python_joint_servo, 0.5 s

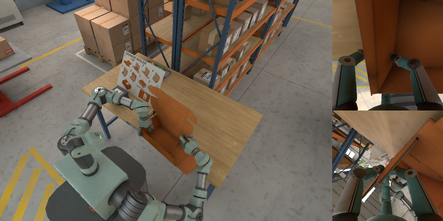R joints 32 36 -23 100 -104 67 19, 558 -117 871, 37 88 -30, -93 34 -13, 2, tips 0 -17 146, 6 0 140, -5 -2 139. L joints 89 33 -93 109 -123 103 -19, 467 116 834, 1 -4 -100, 46 -89 4, 54, tips 0 17 149, 37 -23 146, -35 -30 149. Torso joints 266. Base. Camera -48 -450 1952, 51 39 -76, 62 -78 1
right.servo_j([0.557, 0.630, -0.397, 1.747, -1.818, 1.174, 0.324])
right.gripper.move(0.002)
right.move_thumb(0.000, -0.017, 0.146)
right.move_index(0.006, 0.000, 0.140)
right.move_middle(-0.005, -0.002, 0.139)
left.servo_j([1.559, 0.570, -1.617, 1.895, -2.155, 1.789, -0.323])
left.gripper.move(0.054)
left.move_thumb(0.000, 0.017, 0.149)
left.move_index(0.037, -0.023, 0.146)
left.move_middle(-0.035, -0.030, 0.149)
torso.move(0.266)
base.move(0.000, 0.000, 0.000)

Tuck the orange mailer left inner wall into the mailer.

right.gripper.move(0.003)
right.move_thumb(0.000, -0.011, 0.144)
right.move_index(-0.007, -0.004, 0.132)
right.move_middle(0.007, -0.004, 0.131)
left.servo_j([1.557, 0.571, -1.617, 1.893, -2.156, 1.787, -0.325])
left.gripper.move(0.041)
left.move_thumb(0.000, 0.021, 0.150)
left.move_index(0.031, -0.017, 0.146)
left.move_middle(-0.025, -0.030, 0.148)
